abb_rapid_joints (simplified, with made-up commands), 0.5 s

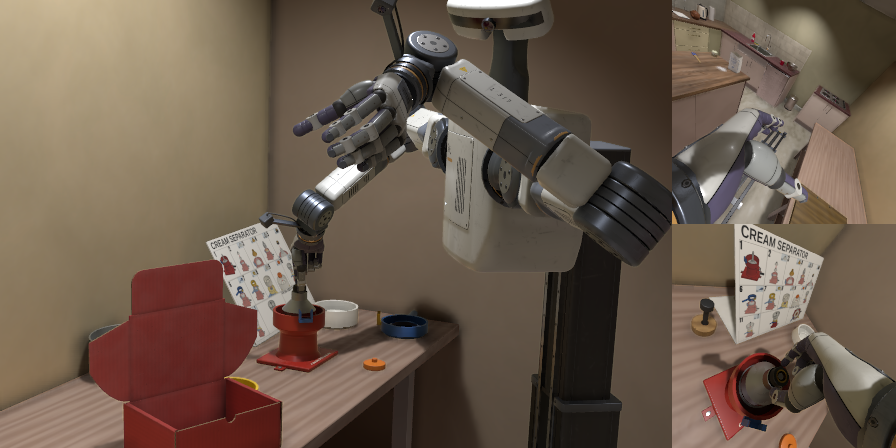R joints 9 94 -44 117 44 -80 132, 336 -557 181, 0 -1 -100, -1 -100 1, 23, tips 15 20 124, 15 73 125, 6 43 74, -10 40 65, -21 39 59. L joints 2 88 35 131 41 -106 138, 447 512 626, 87 16 -46, 19 -98 1, 96, tips 15 12 123, 21 -106 124, 4 -106 125, -13 -107 122, -28 -104 102. Torso joints 842. Base. Camera 596 1618 723, -15 -97 -18, -99 15 3
T_ROB_R: MoveAbsJ [8.9,93.9,-44.4,117.2,43.7,-79.9,132.4], v10, fine, tool0;
T_ROB_R: g_MoveTo 23.2;
T_ROB_R: Set_thumb [14.8,20.2,124.1];
T_ROB_R: Set_index [15.3,73.3,125.5];
T_ROB_R: Set_middle [6.1,43.4,73.6];
T_ROB_R: Set_ring [-9.8,39.7,64.6];
T_ROB_R: Set_little [-21.3,39.2,59.0];
T_ROB_L: MoveAbsJ [2.0,88.2,35.2,130.5,41.5,-106.4,138.4], v10, fine, tool0;
T_ROB_L: g_MoveTo 96.0;
T_ROB_L: Set_thumb [15.0,12.0,123.1];
T_ROB_L: Set_index [21.1,-105.7,124.2];
T_ROB_L: Set_middle [4.0,-106.2,125.3];
T_ROB_L: Set_ring [-12.6,-106.9,121.5];
T_ROB_L: Set_little [-28.2,-104.4,102.2];
Set_torso [841.9];
Set_base [0.0,0.0,0.0];

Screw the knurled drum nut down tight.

T_ROB_R: MoveAbsJ [8.1,110.5,-63.1,116.6,4.1,-23.4,116.9], v150, fine, tool0;
T_ROB_R: g_MoveTo 23.3;
T_ROB_R: Set_thumb [15.0,20.3,124.1];
T_ROB_R: Set_index [15.3,72.9,125.5];
T_ROB_R: Set_middle [6.0,43.6,73.9];
T_ROB_R: Set_ring [-10.0,39.8,65.8];
T_ROB_R: Set_little [-20.7,39.3,59.6];
T_ROB_L: MoveAbsJ [2.0,88.3,35.2,130.6,41.6,-106.5,138.6], v10, fine, tool0;
Set_base [0.1,0.1,0.0];
